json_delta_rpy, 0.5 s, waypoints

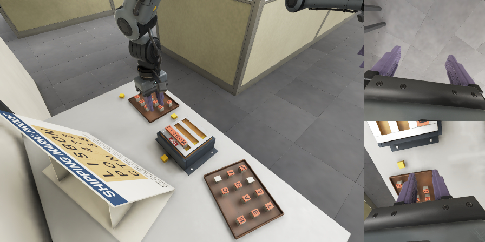R -69 -555 125, 0 0 -100, -34 -94 0, 34. L 532 -57 217, 0 0 -100, 0 100 0, 94. Camera 257 -915 561, -34 57 -74, 87 50 -2

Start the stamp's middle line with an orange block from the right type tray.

{"right": {"position": {"x": -160.8, "y": 72.9, "z": -45.8}}, "left": {"position": {"x": -0.1, "y": 0.2, "z": 0.0}}}
